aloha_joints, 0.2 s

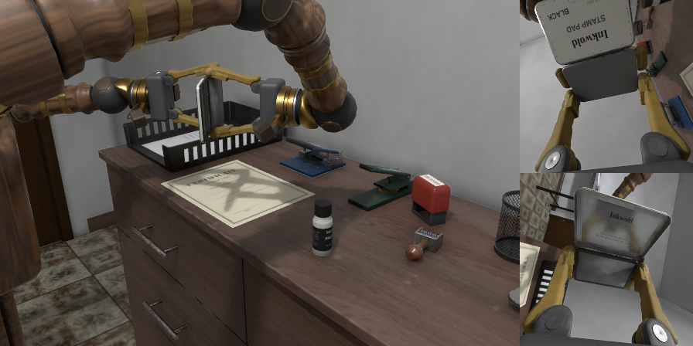R joints 105 18 15 63 54 -98 -46, 509 -116 228, -31 95 0, 0 0 100, 94. L joints 56 26 111 95 110 8 -141, 534 -88 228, 37 -93 1, 1 -1 -100, 93. Torso joints 409. Camera -115 -683 442, 73 56 -38, 59 -80 -3
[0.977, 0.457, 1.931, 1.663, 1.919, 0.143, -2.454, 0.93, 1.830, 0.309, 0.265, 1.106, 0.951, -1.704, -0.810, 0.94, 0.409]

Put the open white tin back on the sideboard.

[0.976, 0.457, 1.932, 1.663, 1.920, 0.143, -2.454, 0.80, 1.829, 0.309, 0.265, 1.105, 0.950, -1.704, -0.810, 0.80, 0.409]
